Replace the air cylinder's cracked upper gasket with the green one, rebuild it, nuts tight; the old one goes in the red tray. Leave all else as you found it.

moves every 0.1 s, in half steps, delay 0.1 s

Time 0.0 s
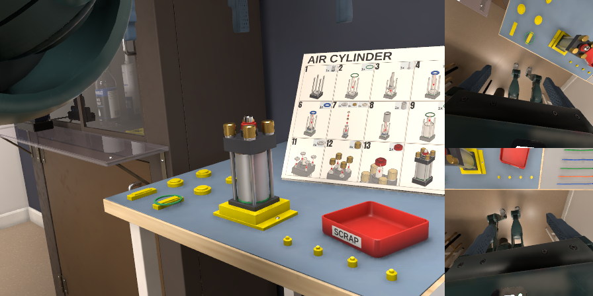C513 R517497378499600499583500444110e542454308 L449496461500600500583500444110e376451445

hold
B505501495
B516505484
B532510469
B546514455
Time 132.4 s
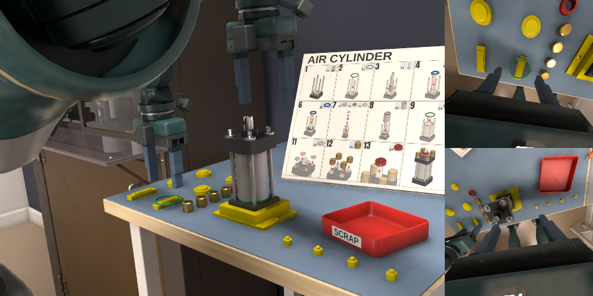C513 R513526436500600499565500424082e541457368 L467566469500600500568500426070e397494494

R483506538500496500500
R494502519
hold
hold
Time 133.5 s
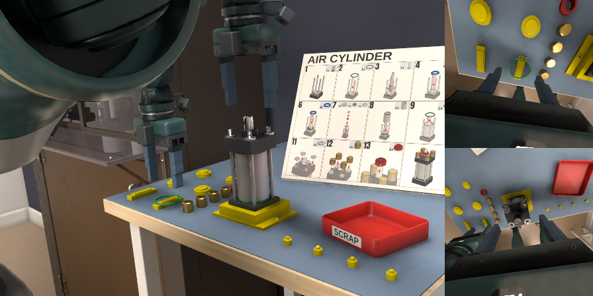C513 R509527446500600500567500426082e536460377 L467566469500600500568500426070e398494494

R494556504
R495558502
R497554501
R500544500
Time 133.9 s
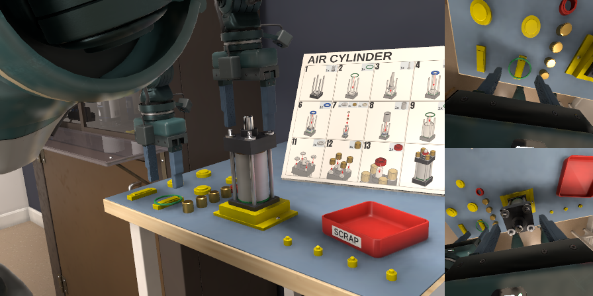C513 R507538446500600500568500427082e536464379 L467566469500600500568500426070e398494494

R498534499
R500518500
hold
hold
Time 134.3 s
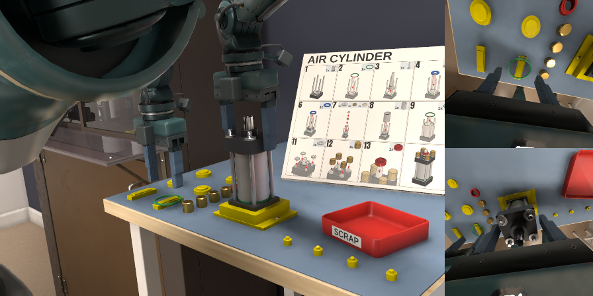C513 R507545446500600500568500427082e536468381 L467566469500600500568500426070e398494494

R500500500500500500494
hold
R500500500500500500494
R500498500500500500494
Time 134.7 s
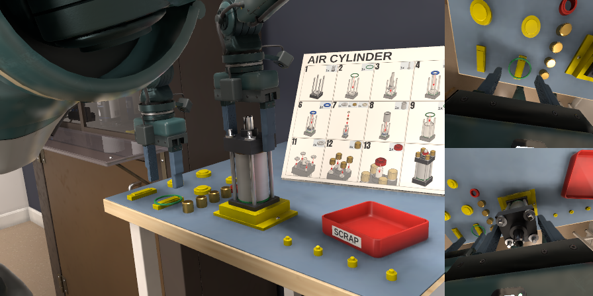C513 R507545446500600500568500427076e536468381 L467566469500600500568500426070e398494494

R500498500500500500494
R500500500500500500494
R500500500500500500494
hold
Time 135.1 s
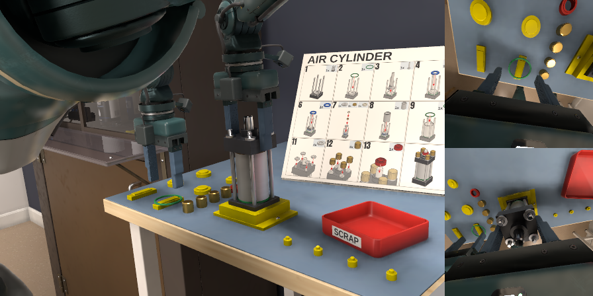C513 R507545446500600500568500427065e536468381 L467566469500600500568500426070e398494494

hold
R500500500500500500494
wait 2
R500490500
R500478500
R500466500
R500462500
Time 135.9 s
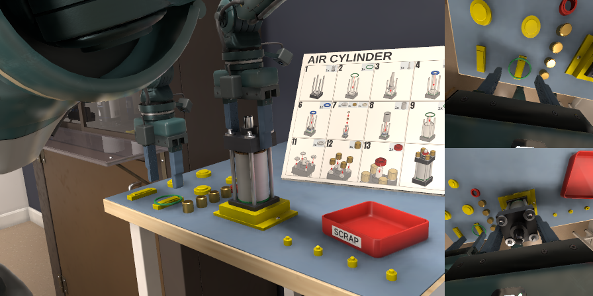C513 R507544446500600500568500427065e536467380 L467566469500600500568500426070e398494494

R500458500
R500456500
R500448500
R504440500
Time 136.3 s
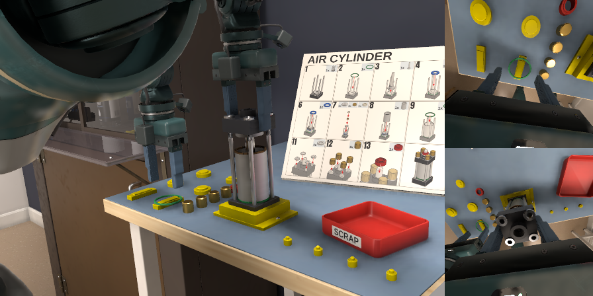C513 R507536446500600500568500427065e536463379 L467566469500600500568500426070e398494494

R523442501
R547450503
R572472505e512496483
R585490505e514504484
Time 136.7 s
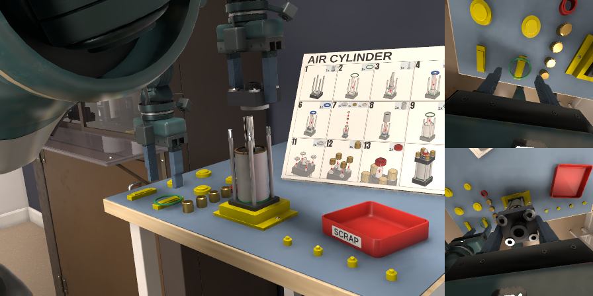C513 R512524447500600500568500427065e537459376 L467566469500600500568500426070e398494494

R592500505e515512487
R594500504e513516490
R592502505e511518496
R590510504e507520503
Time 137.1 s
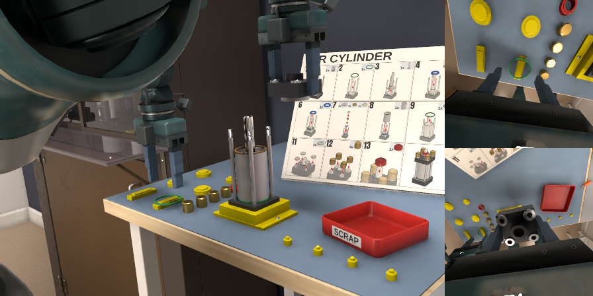C513 R530523448500600500568500427065e540461373 L467566469500600500568500426070e398494494

R587524505500502500500
R579540504
R564558504
R549572504499500497500
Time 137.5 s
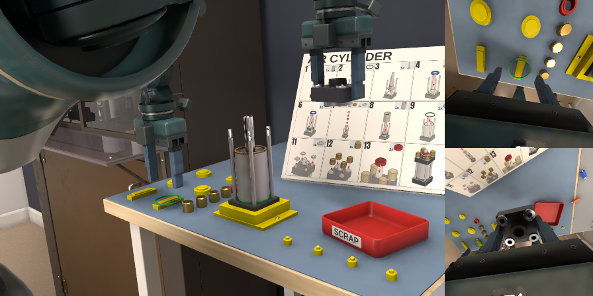C513 R548528449499600500568501426065e541467374 L467566469500600500568500426070e398494494

R530582502
R515588500
R504590500
R500590500
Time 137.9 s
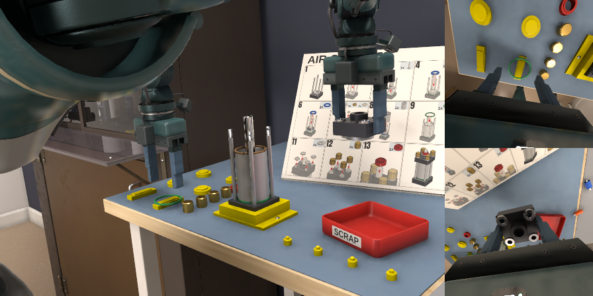C513 R556545450500600500567500426065e541477377 L467566469500600500568500426070e398494494

R498588499
R498586499
R498574499
R500558500
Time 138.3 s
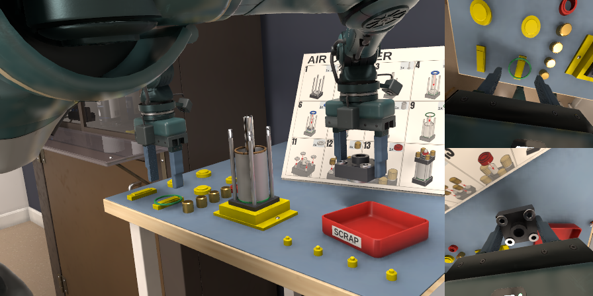C513 R556563450500600500567500426065e540488379 L467566469500600500568500426070e398494494

R500538500
R500524500
R500512500
R500510500
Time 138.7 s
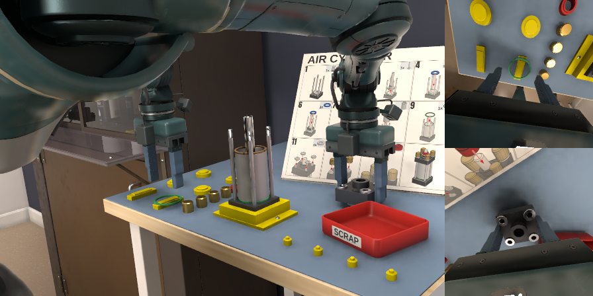C513 R556573450500600500567500426065e538494381 L467566469500600500568500426070e398494494

R498508499
R498510499498500499513
hold
hold
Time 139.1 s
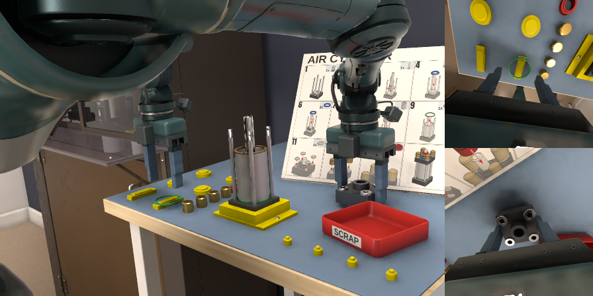C513 R556574450500600500567500426070e538495381 L467566469500600500568500426070e398494494

R500498500500500500500
hold
hold
hold
R500486500
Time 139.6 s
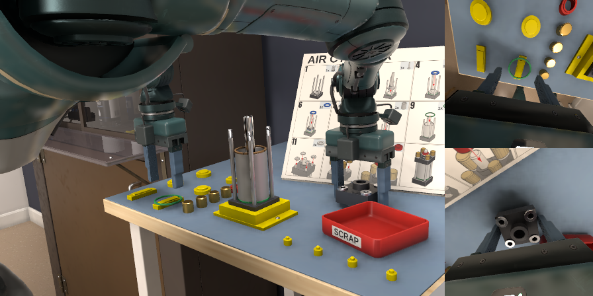C513 R556575450500600500567500426078e538495381 L467566469500600500568500426070e398494494

R500468500
R502440501
R500418500e514446489
R500396500e513436486
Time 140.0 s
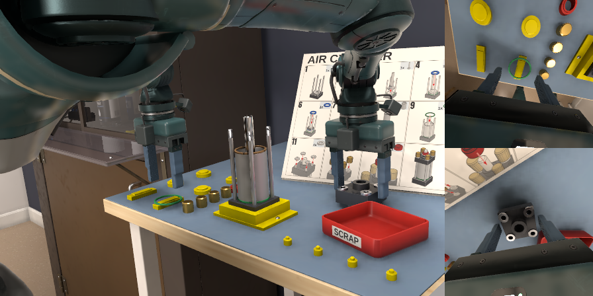C513 R556568450500600500568500426078e539491380 L467566469500600500568500426070e398494494

R500388500e508436486
R493386501e503434488
R481390498
R455398498
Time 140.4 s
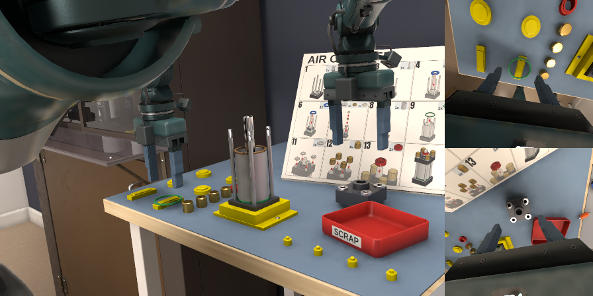C513 R555546450500600500568500426078e541478377 L467566469500600500568500426070e398494494

R430416496502500501500
R408442495
R396466494499500502496
R387486494499500502500
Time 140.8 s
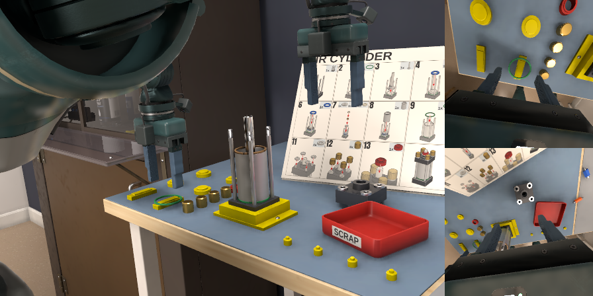C513 R542528449501600501568500426078e541466373 L467566469500600500568500426070e398494494

R382496494499498502496e483474510
R382498494
R389506495500500500496
R423542497502500501500
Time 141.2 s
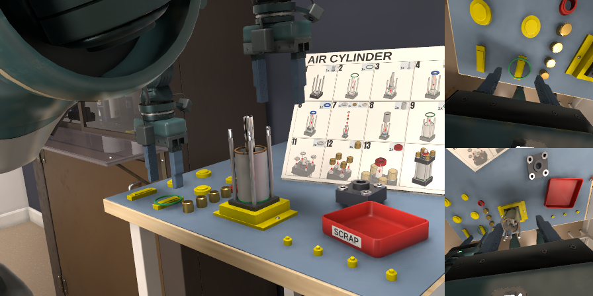C513 R518527447500600500568500427070e538461375 L467566469500600500568500426070e398494494

R460578498
R487586499
R497570501
R500550500
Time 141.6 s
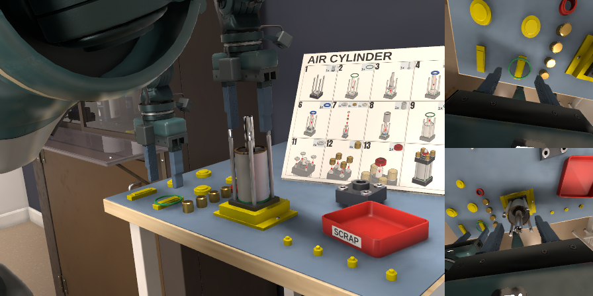C513 R508539446500600500568500427066e537465379 L467566469500600500568500426070e398494494

R501534498
R500518500
hold
R500500500
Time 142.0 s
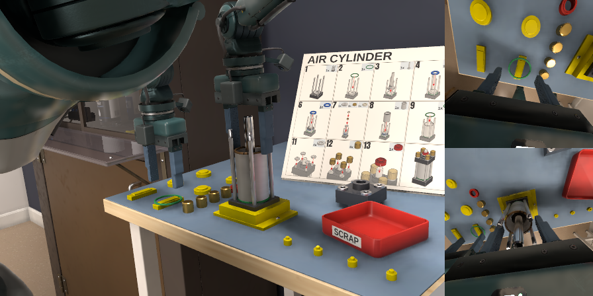C513 R507547446500600500568500427066e537469380 L467566469500600500568500426070e398494494

R501500498500500500496
hold
R502500501500500500496
hold
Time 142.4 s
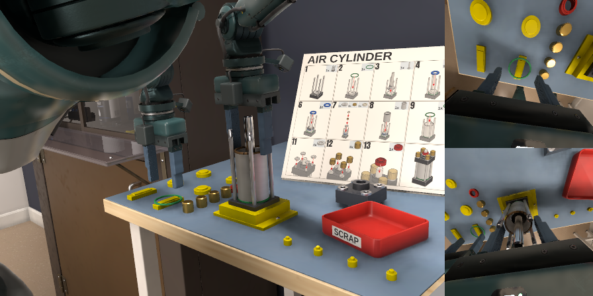C513 R507547446500600500568500427062e537469380 L467566469500600500568500426070e398494494

R500500500500500500496
hold
R498500499500500500496
hold
hold
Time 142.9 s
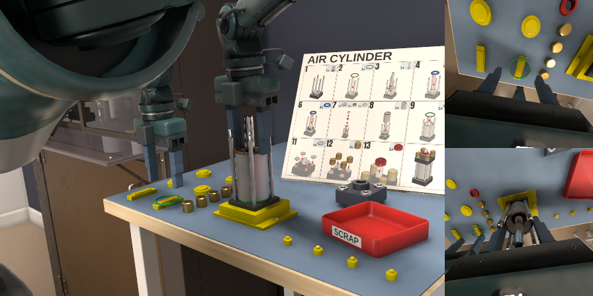C513 R508547446500600501568500427056e537469380 L467566469500600500568500426070e398494494

R500488500
R500478500e496482498
R500470500
R500468500
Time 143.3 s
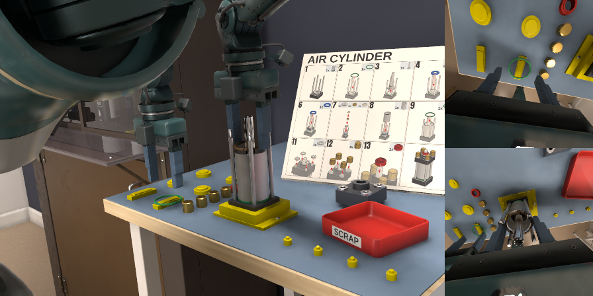C513 R507545446500600501568501427056e537468380 L467566469500600500568500426070e398494494

R500468500
R502466501
R500462500
R503454497500502500500
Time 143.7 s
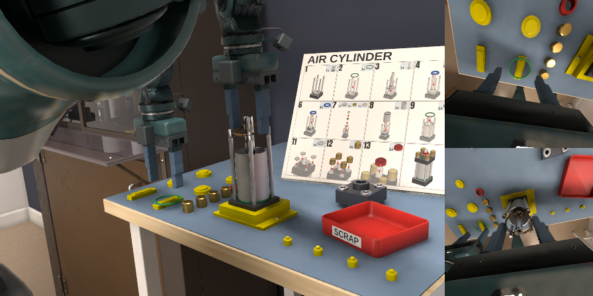C513 R508537446500600501568500427056e536464379 L467566469500600500568500426070e398494494

R517446486500512500500
R537446470498526499500
R563466451499544502500
R583488436499558502500e538480423
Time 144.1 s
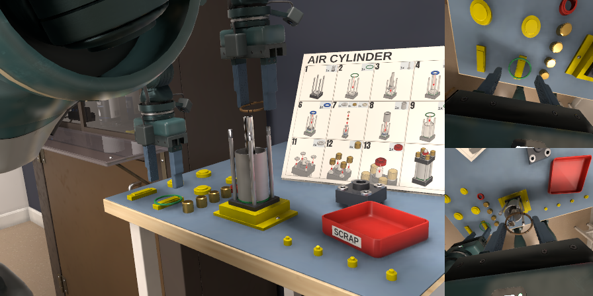C513 R512527442500600500558500419056e538459374 L467566469500600500568500426070e398494494

R593500427500566500500
R594502425500566500500
R593508427500564500500
R590518428498562499500e524502425
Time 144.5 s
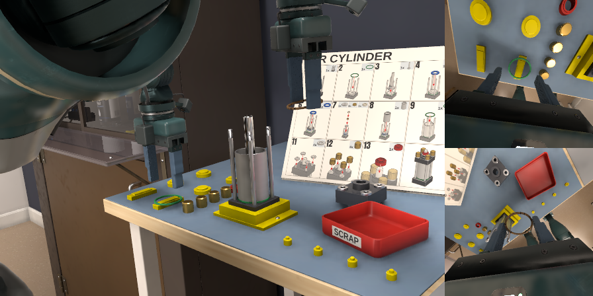C513 R531526428500600501516501401056e546456357 L467566469500600500568500426070e398494494

R581542435498558499500e520512439
R570564445500550500500e518524453
R549582463500534500500
R529586478500520500500
